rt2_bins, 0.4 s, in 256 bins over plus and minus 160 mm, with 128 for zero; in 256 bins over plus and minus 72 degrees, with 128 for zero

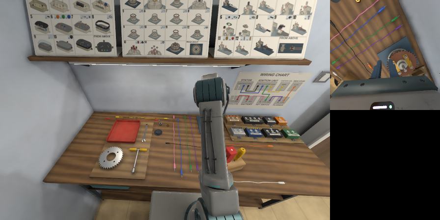R 654 -99 186, 0 0 -100, 88 -47 0, 20. Base. Head 2 41. Camera 8 153 761, 75 3 -66, 4 -100 0

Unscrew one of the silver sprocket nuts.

0 132 86 88 128 128 124 210 128 128 128 128 128
